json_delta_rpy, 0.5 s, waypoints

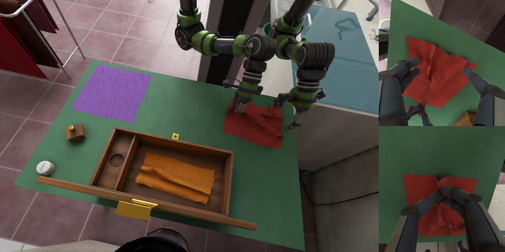R 384 77 49, 0 0 -100, -100 -4 0, 0, tips 0 -8 145, 12 6 145, -12 6 145. L 386 251 65, 0 0 -100, 95 31 0, 86, tips 0 52 145, 12 -51 146, -12 -51 146. Base. Camera 833 -68 651, -48 -3 -88, -20 98 8

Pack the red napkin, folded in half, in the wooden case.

{"right": {"position": {"x": 0.2, "y": 0.0, "z": -0.2}, "thumb": {"thumb_x": 0.0, "thumb_y": 1.7, "thumb_z": -0.6}, "index": {"index_x": 0.0, "index_y": -0.6, "index_z": -0.1}, "middle": {"middle_x": 0.0, "middle_y": -1.0, "middle_z": -0.1}}, "left": {"position": {"x": 3.6, "y": -2.5, "z": -7.6}, "rotation": {"roll": 0.0, "pitch": 0.1, "yaw": -0.3}, "grip": 0.40, "thumb": {"thumb_x": 0.0, "thumb_y": -19.5, "thumb_z": 0.1}, "index": {"index_x": 0.0, "index_y": 19.3, "index_z": 0.0}, "middle": {"middle_x": 0.0, "middle_y": 19.2, "middle_z": 0.0}}, "base": {"forward": 0.1, "left": 0.0, "turn_left": 0.0}}
